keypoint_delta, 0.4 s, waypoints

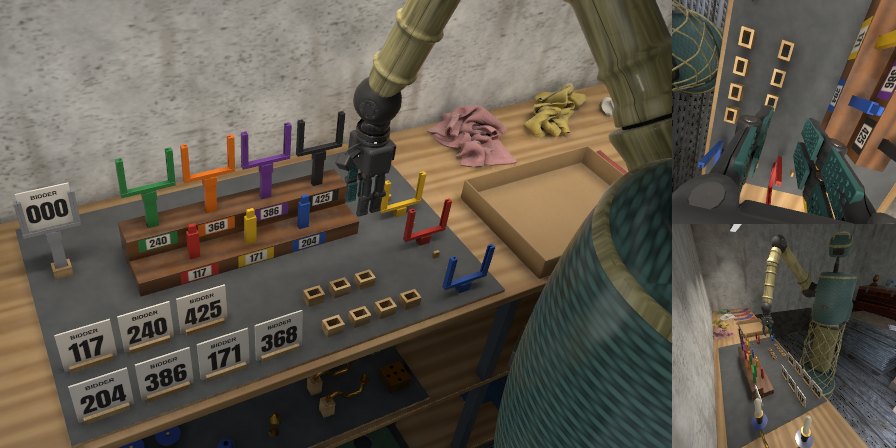R 125 886 1092, -1 100 0, -46 -1 89, 36. Base. Camera 1121, 5 66 75, 100 -8 0

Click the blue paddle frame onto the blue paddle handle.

R648537489503500500502500500 B500500500
